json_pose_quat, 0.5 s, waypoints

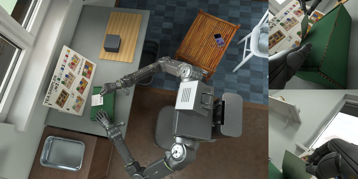R 612 -55 955, 71 50 -50, 41 29 87, 0, tips 14 36 104, 21 45 105, 5 44 105, -9 36 47, -18 35 43. L 563 101 863, 21 -8 -97, -79 57 -22, 25, tips 46 -87 63, 23 -120 81, 3 -130 85, -15 -122 82, -34 -103 71. Base. Camera 222 199 2095, 15 -27 -95, -98 -19 -10
{"right": {"position": [0.612, -0.055, 0.955], "rotation": [0.233, 0.400, 0.767, 0.445], "gripper": 0.000, "thumb": [0.014, 0.036, 0.104], "index": [0.021, 0.045, 0.105], "middle": [0.005, 0.044, 0.105], "ring": [-0.009, 0.036, 0.047], "little": [-0.018, 0.035, 0.043]}, "left": {"position": [0.563, 0.101, 0.863], "rotation": [0.074, -0.455, 0.883, -0.085], "gripper": 0.025, "thumb": [0.046, -0.087, 0.063], "index": [0.023, -0.120, 0.081], "middle": [0.003, -0.130, 0.085], "ring": [-0.015, -0.122, 0.082], "little": [-0.034, -0.103, 0.071]}, "base": [0.000, 0.000, 0.000]}

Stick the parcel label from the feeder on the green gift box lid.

{"right": {"position": [0.607, -0.057, 0.958], "rotation": [0.227, 0.410, 0.757, 0.455], "thumb": [0.015, 0.052, 0.097], "index": [0.018, 0.036, 0.100], "middle": [0.004, 0.035, 0.099], "little": [-0.018, 0.035, 0.042]}, "left": {"position": [0.562, 0.101, 0.859], "rotation": [0.068, -0.454, 0.885, -0.075], "gripper": 0.010, "thumb": [0.046, -0.087, 0.062], "index": [0.022, -0.118, 0.084], "middle": [0.006, -0.120, 0.095], "ring": [-0.015, -0.122, 0.081], "little": [-0.034, -0.103, 0.072]}}
